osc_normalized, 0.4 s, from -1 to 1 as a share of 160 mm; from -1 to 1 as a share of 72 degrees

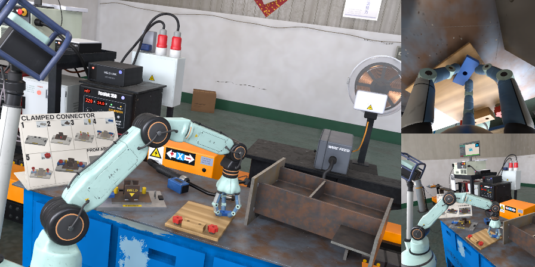R 460 -349 927, 0 0 -100, -90 -44 0, 31, tips 0 -25 146, 18 12 146, -19 13 145. Base. Camera -982 -718 1624, 91 32 -26, 36 -92 13

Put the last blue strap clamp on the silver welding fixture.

[0.001, 0.000, 0.030, 0.000, 0.000, 0.000, 0.81, 0.000, 0.000, 0.000, 0.010, -0.014, 0.004, -0.020, -0.008, 0.012, 0.000, 0.000, 0.000]
